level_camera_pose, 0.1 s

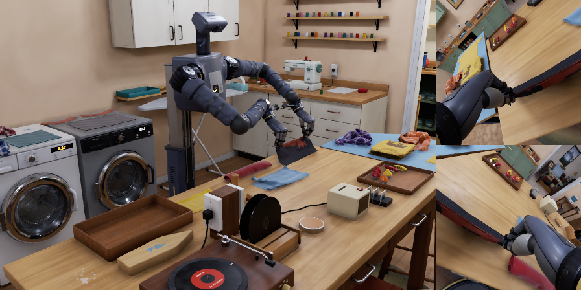R 308 639 2020, 0 100 0, 72 0 -69, 0, tips 14 41 125, 22 50 126, 2 49 126, -13 47 121, -27 49 109. L 474 640 2191, 0 100 0, -74 0 67, 0, tips 17 -42 126, 23 -54 127, 5 -49 126, -13 -47 122, -28 -49 109. Base. Camera 734, -1 30 95, 100 2 0
R577660755500600500572500431000t500500500i500500500m500500500r500500500l500500500 L619660798500600500426500567000t500500500i500500500m500500500r500500500l500500500 B500500500

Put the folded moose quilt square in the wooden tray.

R579654753501600499572499431000t505536481i497479490m503491495r500501500l499500500 L620655796501600499426501567000t503460479i495525488m500512494r500499500l500499500
